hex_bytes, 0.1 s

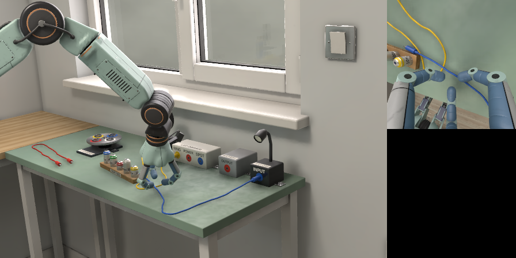R -138 574 1497, -11 94 34, 31 35 -88, 28, tips 0 -22 133, 19 11 133, -19 11 133. Base. Camera 601, -2 27 96, 100 6 0

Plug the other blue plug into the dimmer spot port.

7FF808819800800800DFF800800800800800800800800800800800800
